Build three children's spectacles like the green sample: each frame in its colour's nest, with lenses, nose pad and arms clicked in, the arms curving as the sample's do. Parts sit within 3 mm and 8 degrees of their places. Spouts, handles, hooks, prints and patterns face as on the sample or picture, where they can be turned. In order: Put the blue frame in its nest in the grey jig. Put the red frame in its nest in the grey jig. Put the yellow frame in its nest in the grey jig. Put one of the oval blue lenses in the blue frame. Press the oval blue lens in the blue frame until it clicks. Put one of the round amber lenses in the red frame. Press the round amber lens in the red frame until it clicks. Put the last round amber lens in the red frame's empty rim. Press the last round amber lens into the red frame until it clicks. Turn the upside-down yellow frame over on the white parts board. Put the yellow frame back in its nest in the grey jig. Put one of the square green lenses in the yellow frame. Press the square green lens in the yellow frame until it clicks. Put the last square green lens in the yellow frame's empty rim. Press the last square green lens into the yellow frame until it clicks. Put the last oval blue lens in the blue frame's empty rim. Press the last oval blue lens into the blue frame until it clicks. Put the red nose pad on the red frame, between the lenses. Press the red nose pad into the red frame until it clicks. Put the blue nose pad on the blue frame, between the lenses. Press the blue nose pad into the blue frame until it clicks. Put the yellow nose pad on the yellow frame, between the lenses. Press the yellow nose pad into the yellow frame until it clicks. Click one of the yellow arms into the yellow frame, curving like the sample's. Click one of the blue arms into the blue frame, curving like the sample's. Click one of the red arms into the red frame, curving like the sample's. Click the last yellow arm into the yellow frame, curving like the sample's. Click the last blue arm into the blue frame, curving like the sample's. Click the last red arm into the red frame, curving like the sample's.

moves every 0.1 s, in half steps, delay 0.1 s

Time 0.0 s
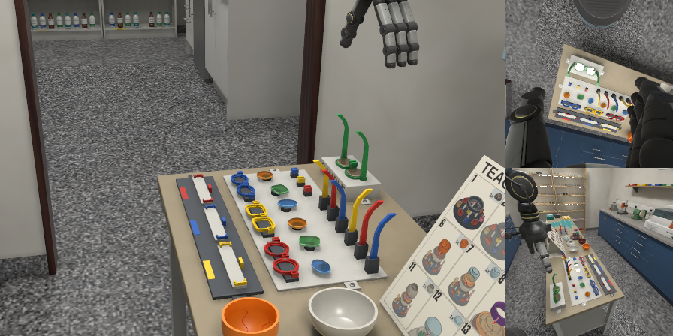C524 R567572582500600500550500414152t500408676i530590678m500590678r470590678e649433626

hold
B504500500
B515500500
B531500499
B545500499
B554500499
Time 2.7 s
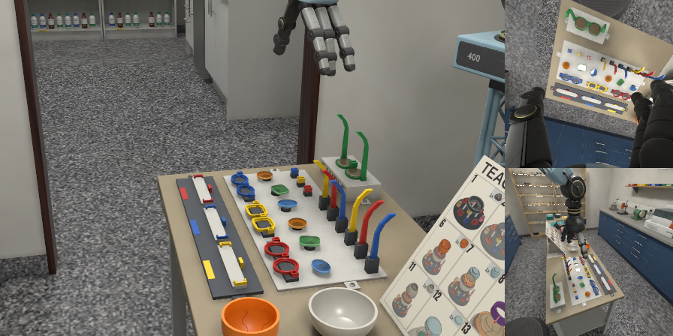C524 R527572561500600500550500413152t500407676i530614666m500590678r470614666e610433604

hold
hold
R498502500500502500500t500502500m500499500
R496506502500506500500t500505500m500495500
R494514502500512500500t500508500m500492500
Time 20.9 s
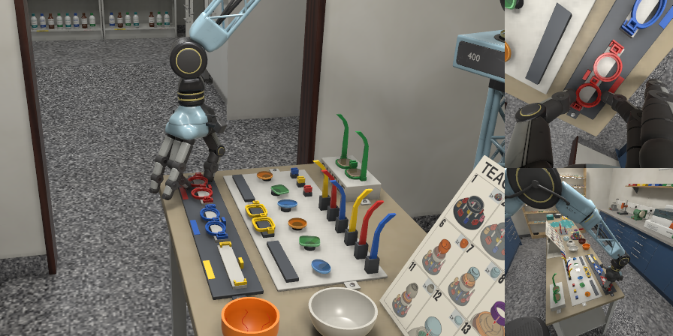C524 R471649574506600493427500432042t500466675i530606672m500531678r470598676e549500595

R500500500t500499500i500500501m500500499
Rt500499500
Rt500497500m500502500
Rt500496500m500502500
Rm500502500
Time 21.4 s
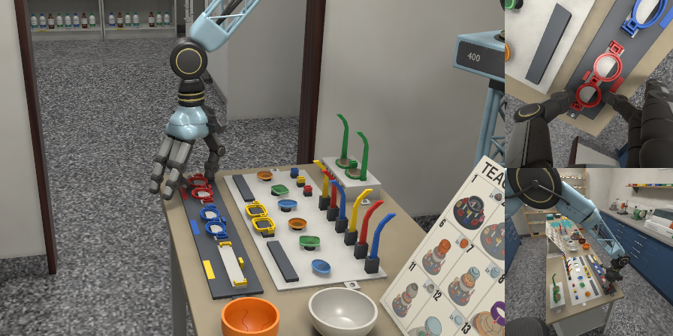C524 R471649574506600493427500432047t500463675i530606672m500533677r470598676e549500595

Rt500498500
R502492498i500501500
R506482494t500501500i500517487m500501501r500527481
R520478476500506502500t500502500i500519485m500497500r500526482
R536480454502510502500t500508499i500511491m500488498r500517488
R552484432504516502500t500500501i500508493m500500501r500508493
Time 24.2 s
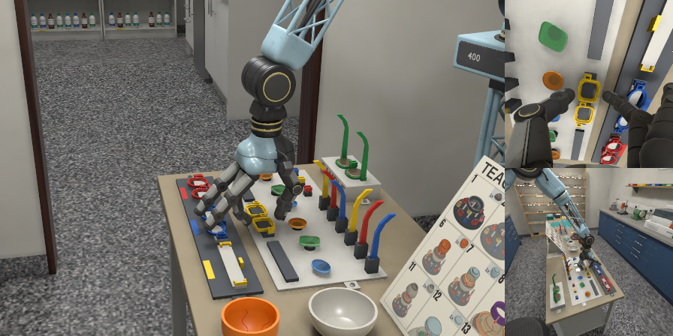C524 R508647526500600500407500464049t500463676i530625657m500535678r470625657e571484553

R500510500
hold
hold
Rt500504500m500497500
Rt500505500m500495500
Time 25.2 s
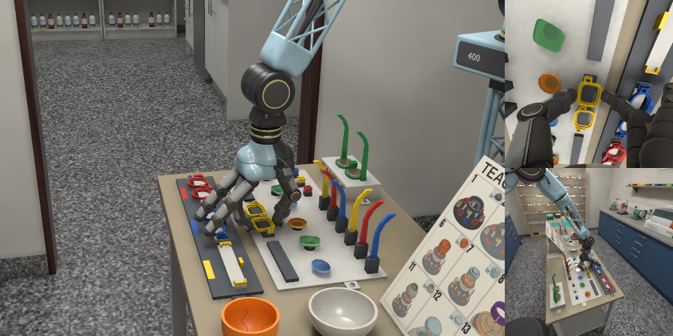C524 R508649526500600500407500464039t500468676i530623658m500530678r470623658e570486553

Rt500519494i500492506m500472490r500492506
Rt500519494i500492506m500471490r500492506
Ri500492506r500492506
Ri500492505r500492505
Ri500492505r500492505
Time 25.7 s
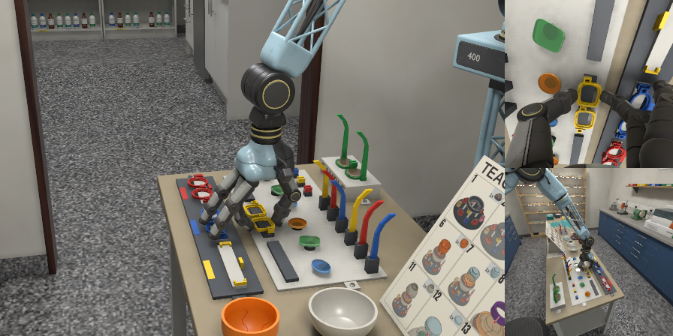C524 R508649526500600500407500464037t500469675i530611667m500529677r470613666e570486553

Ri500492505r500492505
R502498498500500500500i500492505r500492505
R500490496
R494486480502500500500i500492505r500492505
R484484458504500500500i500492504r500492504
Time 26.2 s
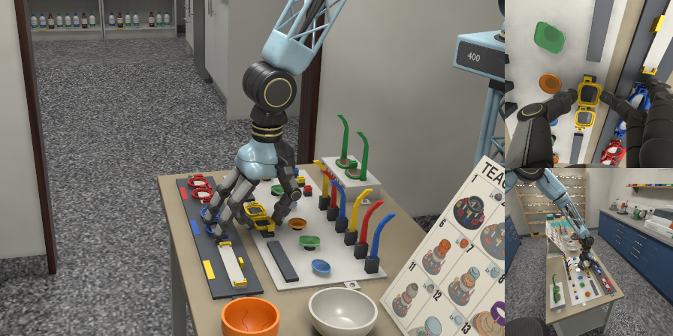C524 R508647525499600500407499464037t500469675i530602673m500529677r470604671e571485552

R478486432504500500500r500492504
R470488414504500502500r500493504
R468490406506500502500i500497501
R466490402506500502500
R466492402506500502500
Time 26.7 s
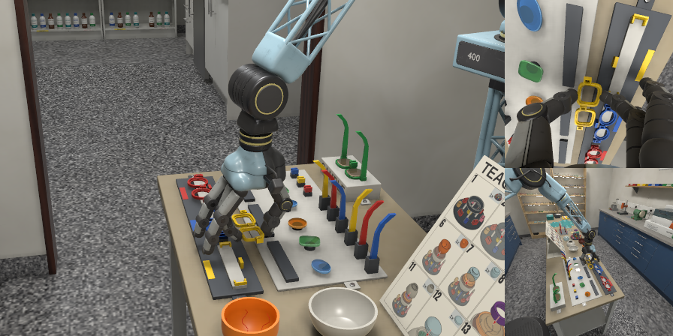C524 R502645506499600504407500464037t500469675i530596676m500529677r470596676e574491542

R468492406504500502500
R472494416504500502500
R476498430502500504500
R484504450502500504500
R490510474
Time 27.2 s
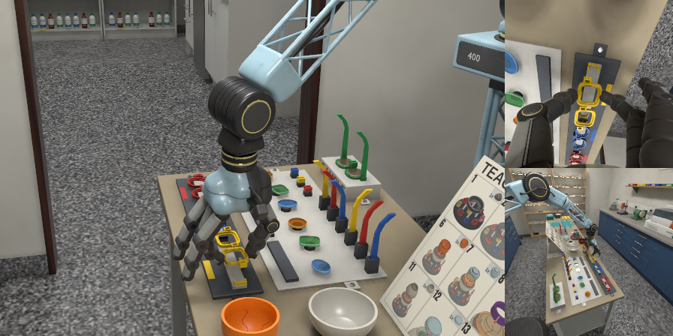C524 R494643484497600508406500465037t500469675i530595676m500529677r470595677e576506530

R496510490
R498506498
hold
hold
hold
hold
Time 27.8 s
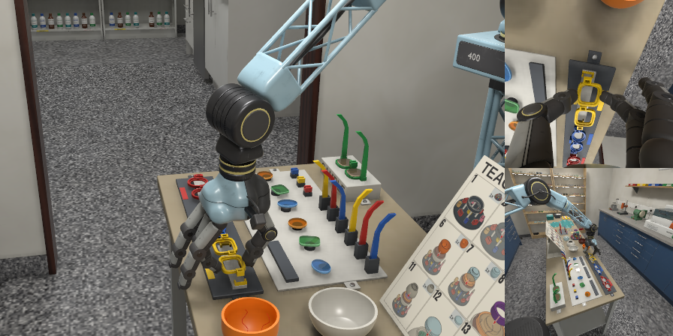C524 R494645482496600508406499465037t500469675i530595676m500529677r470595677e576510528

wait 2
R500506502498502500500
R502514502498504502500
R502518502
R502516500500502500500t500514496m500478493
R500510502t500505499m500492498
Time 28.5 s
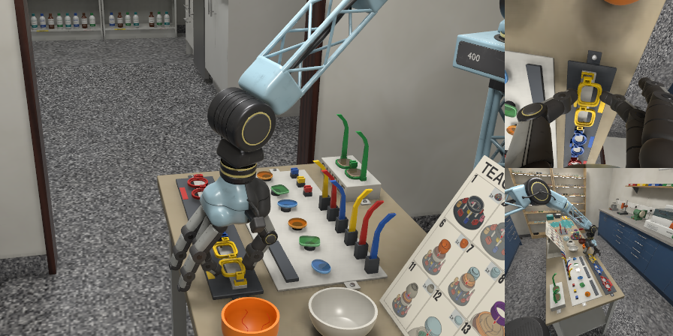C524 R494647482496600507406498466037t500469675i530595676m500529677r470595677e576511528

Rt500499500m500500501
Rm500501500
Rt500499500
R500502500t500499500m500500499
Rt500497500m500502499
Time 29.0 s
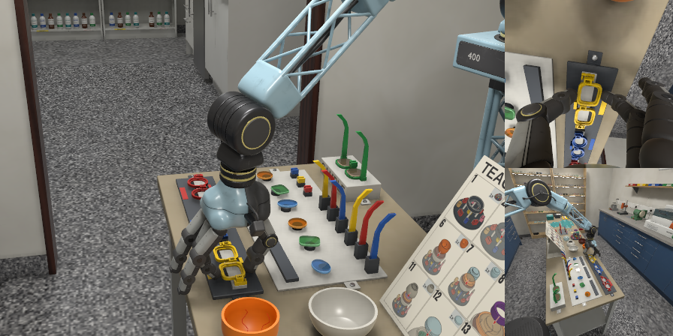C524 R494648482496600507406499467041t500467675i530595676m500531678r470595677e575512528

Rt500497500
R500500500t500496500
hold
R502496500
R504486500
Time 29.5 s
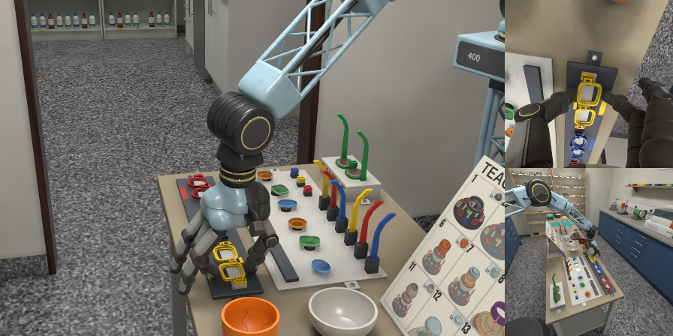C524 R494649482496600507406499467046t500464675i530595676m500533677r470595677e575511528

R522478504498498500500t500502501i500530481m500498501r500530480
R550476508t500504501m500497501
R578476512496496498500
R604480514494494496500t500501500i500507494m500491498r500508493
R620484518494494494500t500506498i500499500m500470494r500498502
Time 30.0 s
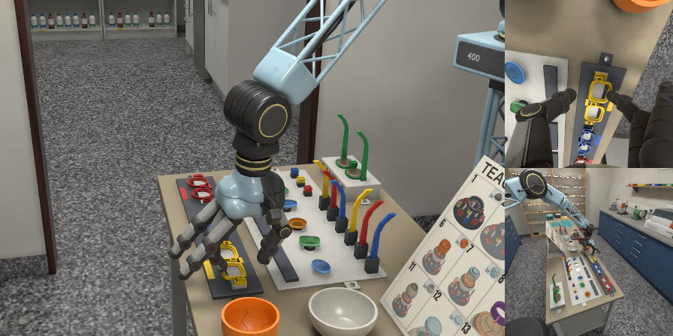C524 R502644483495600505406497466061t500466676i530622659m500550681r470622659e580500528

R632488514496492492500t500512496i500495505m500446490r500493506
R632502508498488490500t500510497i500492506m500439493r500492506
R618528508502488486500t500504499i500492506m500448495r500492506
R560522510500494490500t500505499i500492506m500487497r500492506
R530520510t500492503i500509493m500514505r500509493
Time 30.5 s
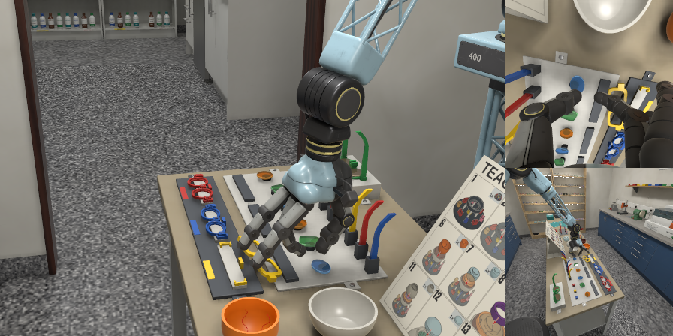C524 R532642487496600499408496460017t500475673i530615665m500516673r470615665e591481531

R510516506
hold
R500502502t500496501i500503497
R502500500
hold
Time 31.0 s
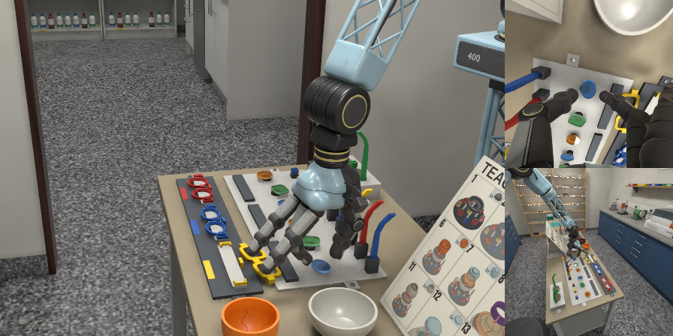C524 R534644488499600499408498460038t500468676i530624658m500530678r470624658e590482531

hold
hold
hold
hold
R500510500500498498500
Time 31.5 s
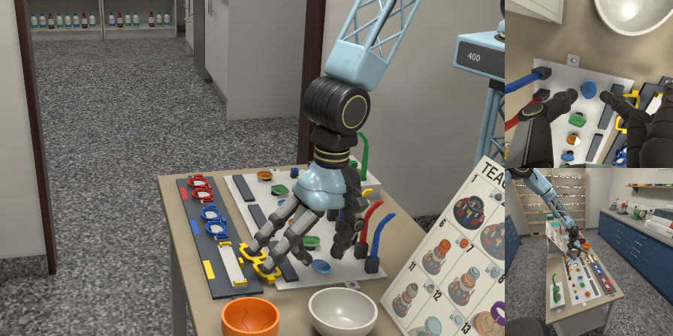C524 R534644488499600499408498460039t500468676i530624657m500530678r470624657e590482531

R500520500500496498500
R498526500
R500522500
hold
hold
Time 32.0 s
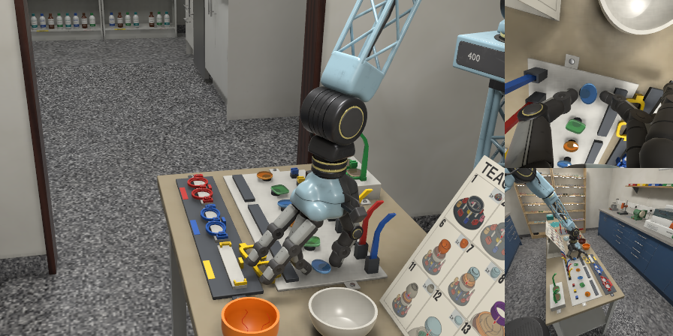C524 R534649488500600499409499458039t500468676i530624657m500530678r470624657e587486530

R500500500
Rt500504500m500497500
Rt500505500m500496500
Rt500505500m500496500
Rt500505500m500496500
Rt500501500m500499500
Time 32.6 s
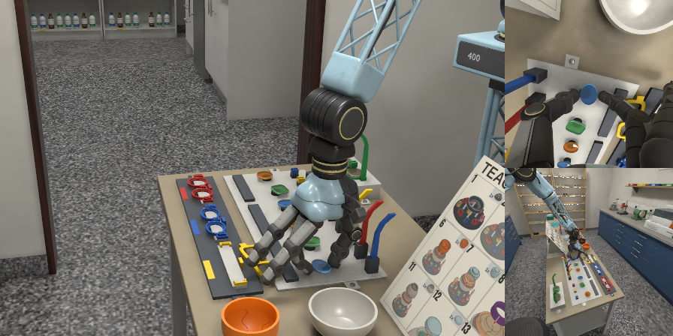C524 R534649488500600499409499458030t500472676i530624657m500526678r470624657e587486530

Rt500503499i500498502m500496499r500499501
Rt500505498i500493506m500494498r500493505
Rr500493506
Rt500507498i500492506m500493498r500492506
Ri500492506m500492498r500492506
Rt500506499i500492506m500494499r500492506
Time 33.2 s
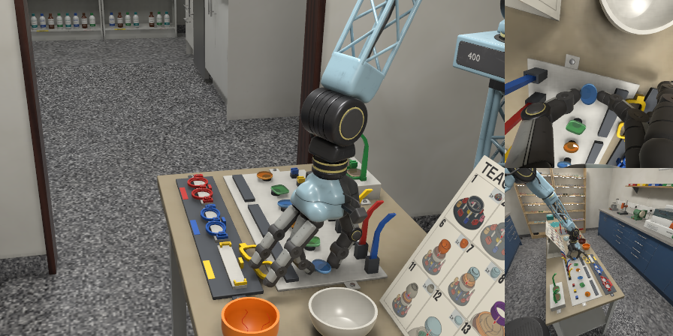C524 R534649488500600499409499458028t500473676i530618663m500524677r470618663e587486530

Rt500504499i500492505m500497499r500492505
Ri500493504r500492505
R498496502r500495503
R494488504r500498501
R480482512500502500500
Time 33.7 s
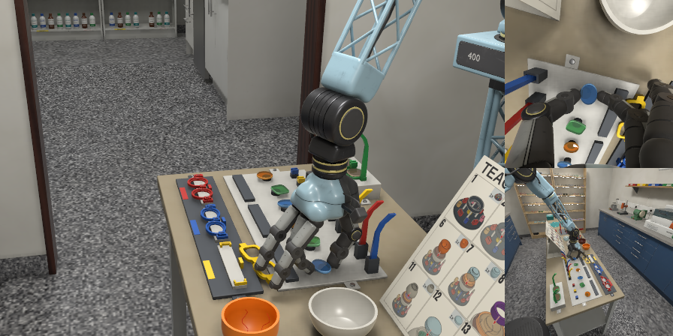C524 R534649488500600499409499458028t500473676i530606670m500525677r470606670e587486530

R460480526500504500500
R438482542500508500500t500503499i500501500r500502499
R420484552500510500500
R414484558500510500500e464510534
R410486560500510500500
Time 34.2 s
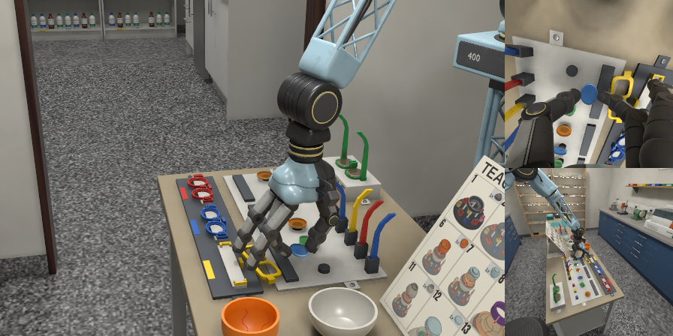C524 R519644497500600499407499464028t500474676i530607670m500525677r470607670e581485538

R412486560500510500500
R412486558500508502500
R414486556500508502500
R416488554500510502500
R424496550500510502500
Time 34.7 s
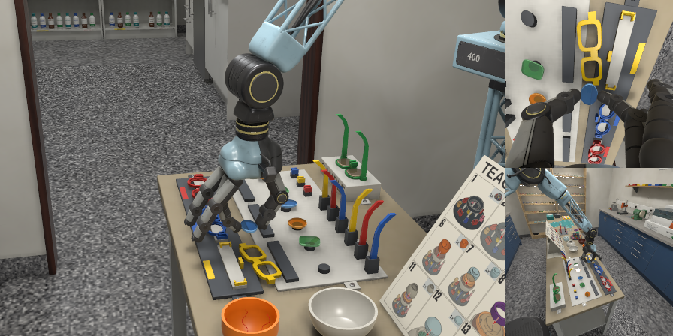C524 R496640512499600500404499472028t500474676i530607670m500525677r470608670e571490548

R436508544500506500500
R456514530500504500500m500495499
R476520516
R494516504r500499501
hold
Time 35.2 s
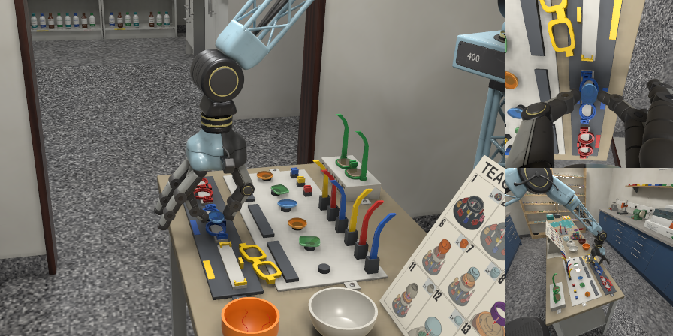C524 R484643520499600500403499476028t500474676i530607670m500525678r470608670e565496552

hold
R500500500
hold
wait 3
R500506502
R502512504
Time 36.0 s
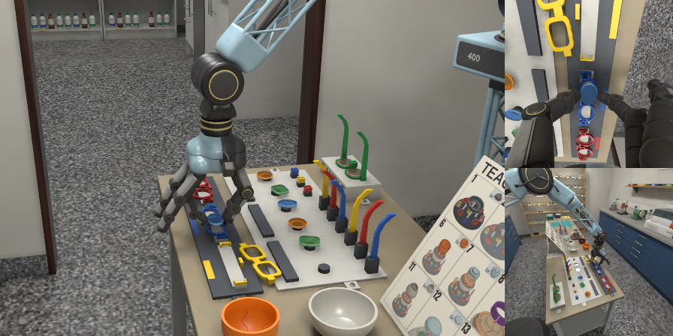C524 R484644520499600500403499476028t500474676i530607670m500525678r470607670e565496551

R502514504
R500512502t500502499m500497499
Rt500501500m500499500
R500504500t500499500m500501500
hold
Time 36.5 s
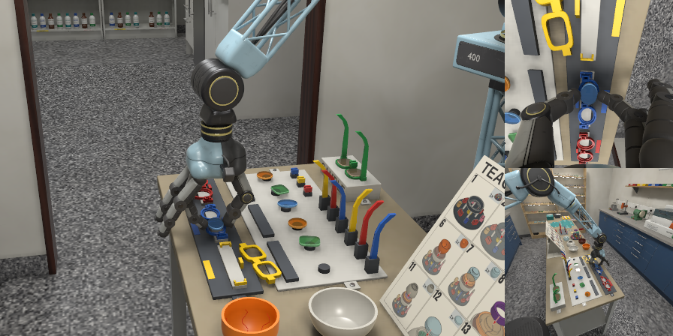C524 R484646521499600500403499476028t500473676i530607670m500525678r470607670e564498551

R502500500t500499500m500501500
R500492500t500498500m500501500
R496484500t500497500m500502500
R482484496m500502500
R466490492500500498500t500498500i500508494r500509494
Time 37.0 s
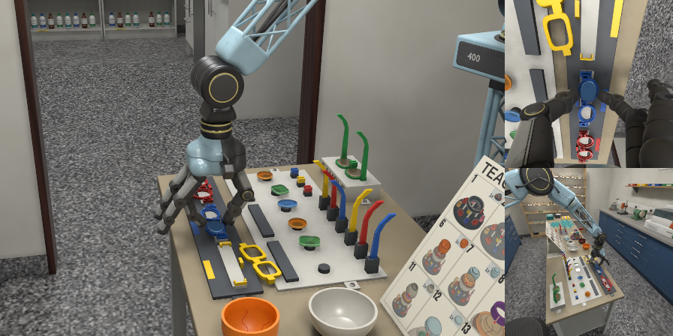C524 R483644520499600500403499476034t500470676i530607670m500528678r470607670e564497552

R460500490i500513491r500513491
R464504490t500499500i500514490r500514490
R480510494i500510492r500510492
R492516496r500506495
R500522500i500503497r500503497
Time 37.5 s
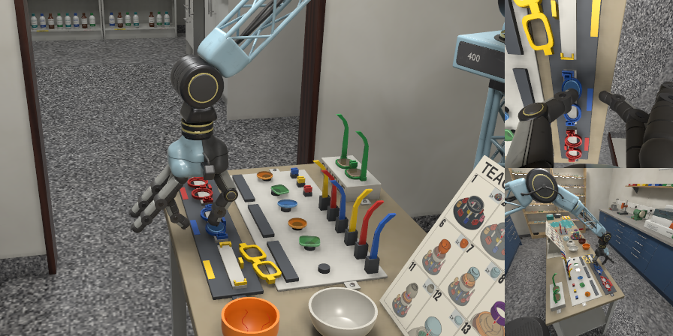C524 R476645519500600500403500476036t500469676i530622660m500528678r470622659e561504552

R502530500i500505496
R500536500
R500538500i500503497r500504497
R500538500
R500538500t500499502r500503497
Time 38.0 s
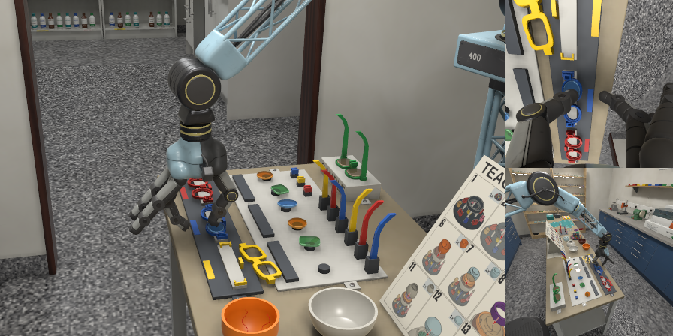C524 R476646519502600500403502476036t500469674i530624657m500528678r470624658e560507552

Rt500499503
hold
R500536500
R502524500t500499503
R502512500t500499503
R502496502t500499503
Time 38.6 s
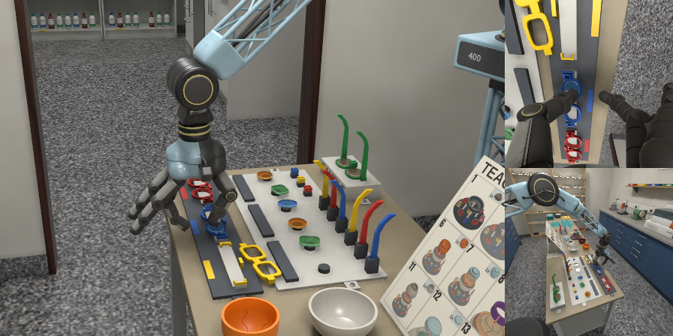C524 R476645519503600500403503476036t500469675i530624657m500528678r470625657e560506552

R504482508t500496503m500503500
R516478528t500493502m500505500
R528480550t500495499
R540490576t500498498
R548498592
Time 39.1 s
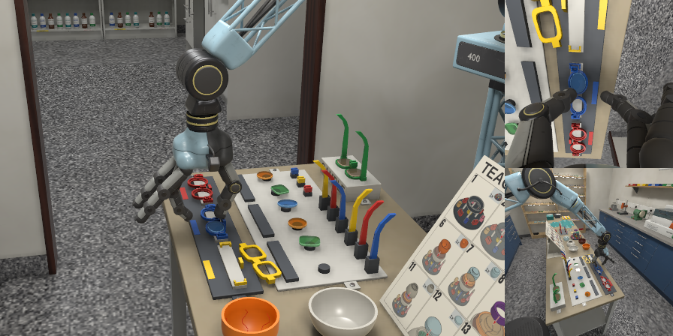C524 R479642524500600500403500476044t500465678i530624657m500532678r470625657e562498555

R552500600
R554500600
R552500600
R552500602
R552500602
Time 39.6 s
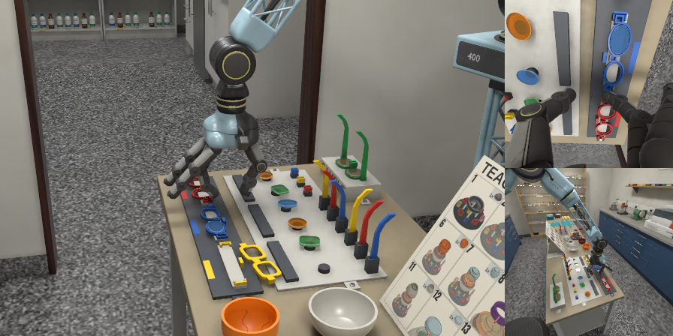C524 R492642549499600499403499476045t500465676i530624657m500533678r470625657e564483567

R554500600
R554500600
R550500596
R544502586500500500500
R536506568
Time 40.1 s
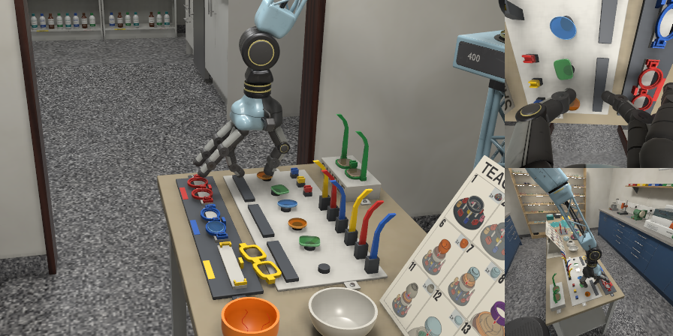C524 R506642578499600499403499476045t500465676i530624657m500533678r470625657e566472586

R524512544
R510514522
R502510506
hold
hold
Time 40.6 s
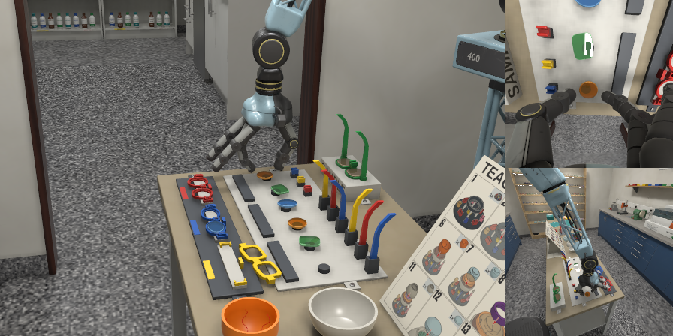C524 R510644586499600499403499476045t500465676i530624657m500533678r470625657e565472590

hold
hold
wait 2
R500512502
R500522502500502500500
R502528500
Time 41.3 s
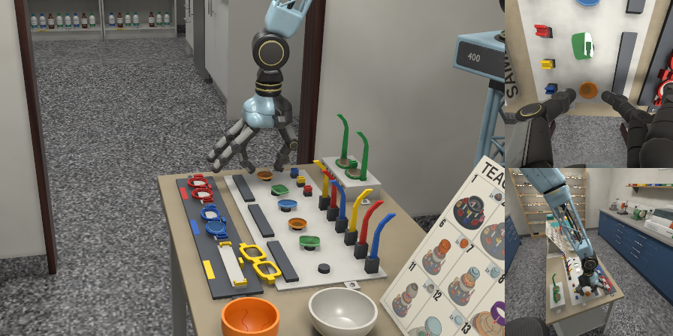C524 R510646586499600500403499476045t500465676i530624657m500533678r470625657e565473590

R500522500
R500512500
R500504500
hold
Rt500504500m500497500
Rt500506500m500496500
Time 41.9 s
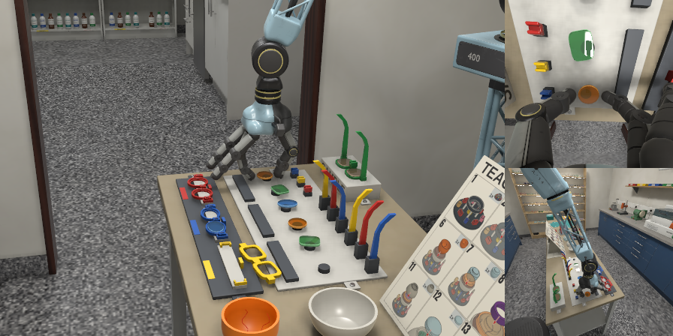C524 R510649586499600500403499477045t500465676i530624657m500533678r470625657e562476590

Rm500496500
Rt500505500m500496500
Rt500502500m500498500
Rt500505499i500497503m500494499r500497503
Rt500508498i500493506m500490497r500493506
Rm500489497
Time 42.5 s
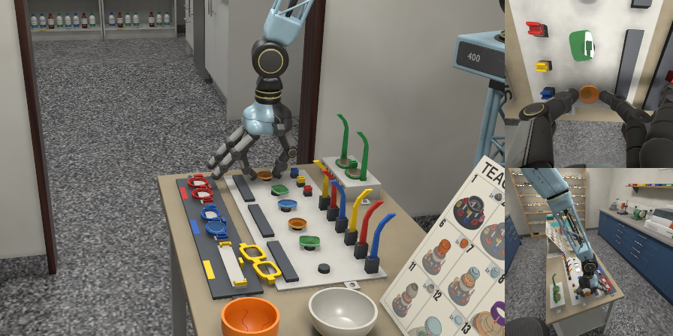C524 R511649586499600500403499477036t500469676i530624657m500529678r470624657e562476590

Rt500509498i500492506m500488497r500492506
Ri500492506m500489497r500492506
Ri500492506r500492506
Ri500492505r500492505
Ri500492505r500492505
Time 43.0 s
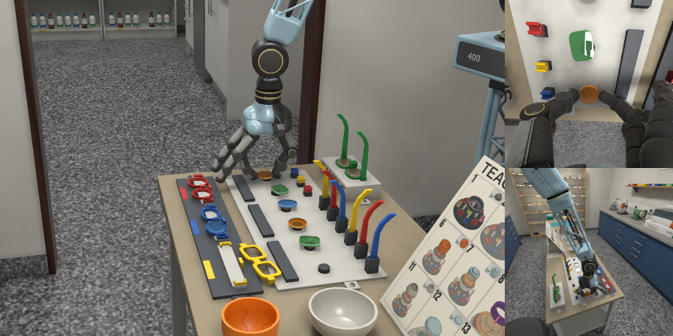C524 R511649586499600500403499477033t500471676i530613667m500527678r470613666e562476590

R498496500i500492505r500492505
R492488498i500492505r500492505
R474480492i500493504r500492504
R446476482
R418476474
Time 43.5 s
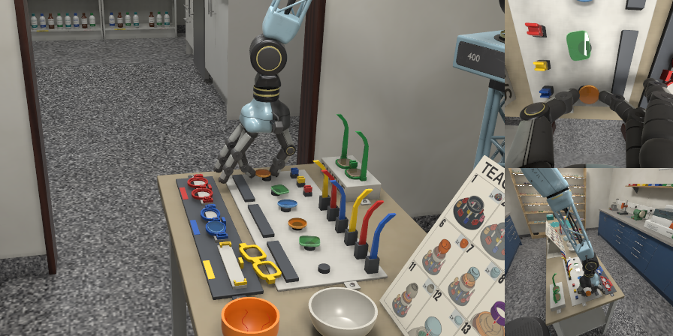C524 R507646585499600499403499477033t500471676i530600674m500527678r470599674e563476589

R402478470i500498500r500496501
R396478468
R396480468i500498501e478542478
R406488468i500497501e478546480
R420500472e476550486
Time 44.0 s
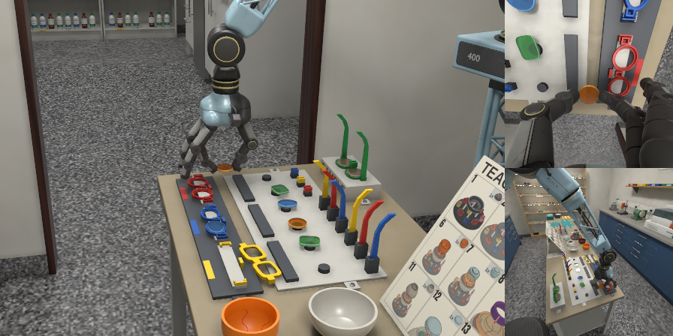C524 R484641578500600500403500477033t500471676i530597675m500527678r470594676e559483585

R442510482e480544492
R468518492e486530496
R490518498e492516498
hold
hold
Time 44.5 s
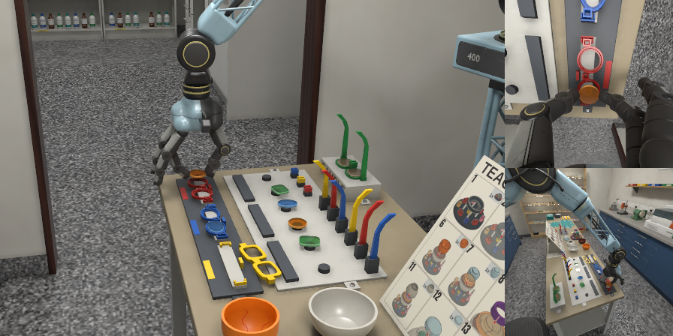C524 R471644573499600500403499477033t500471676i530594676m500527678r470594676e554493582

hold
hold
hold
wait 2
R500504500500498498500
R500510500
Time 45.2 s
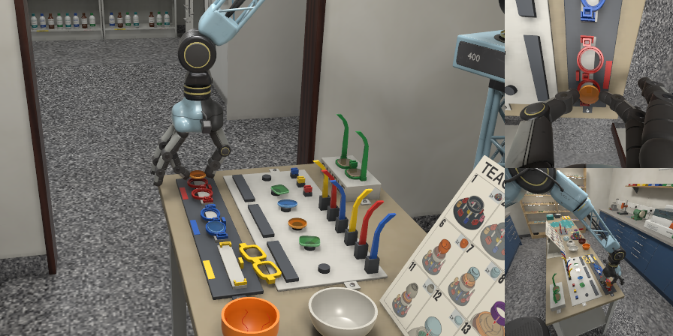C524 R471644573499600499403499477033t500471676i530594676m500527678r470594676e554493582

R500514502
R500512502t500506498m500492498
R500506500t500502499m500497499
Rt500499500m500501500
R500502500
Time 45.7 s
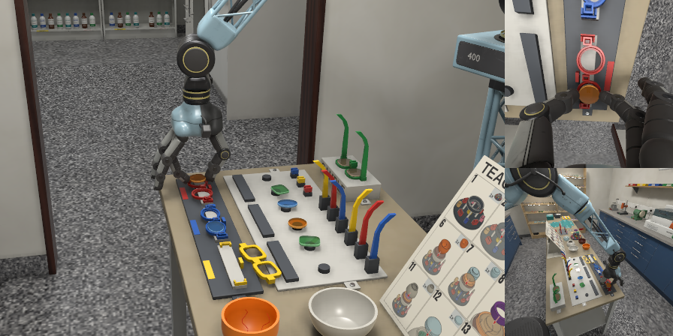C524 R471646574500600499403500476034t500470676i530594676m500528678r470594676e553495583

R500500500t500499500
R500492500t500499500m500501500
R496484498t500496500i500502499m500503500r500502499
R480484496t500495500m500504500
R464490492i500507497m500503500r500507497
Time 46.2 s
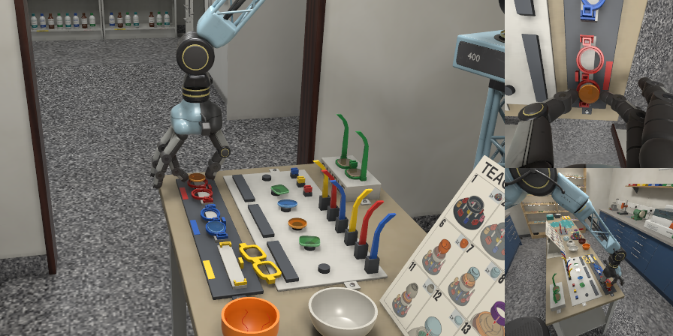C524 R470644573500600499403500476041t500467676i530595676m500532678r470595675e553495582

R456500490t500498500i500515492m500501500r500514492
R462504490i500517491r500521488
R478510494i500516490r500519488
R492516496i500514490r500512492
R498522500i500512491r500509493
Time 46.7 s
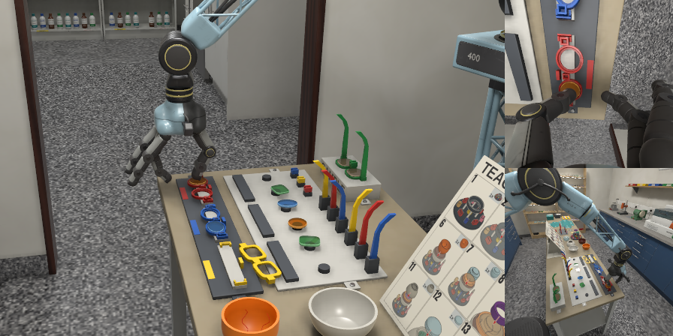C524 R462645571500600500403500476045t500465676i530616664m500533678r470618662e551502582

R500528500
R500534500t500501500
R500538500
R500538498t500501501
hold
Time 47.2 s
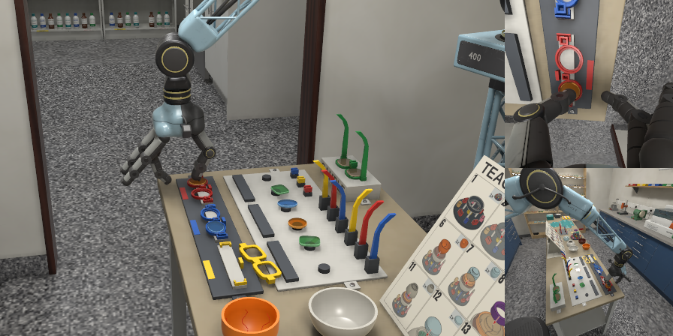C524 R462646571503600500403503476045t500465674i530624658m500533678r470624658e550504582

Rt500501502
hold
R502534500t500501503
R502524500
R502512500t500501503
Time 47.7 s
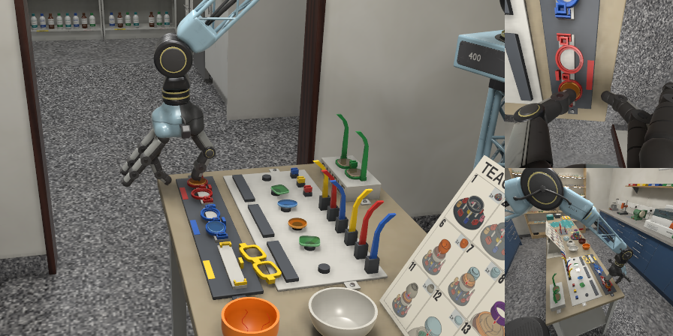C524 R462646571503600501403503476044t500465675i530624658m500533678r470624658e549505582

R502496498
R506484496498498508500t500500502m500501500
R520478486498492506500r500501499
R538478474500486504500t500499499i500500499
R560490460500480502500
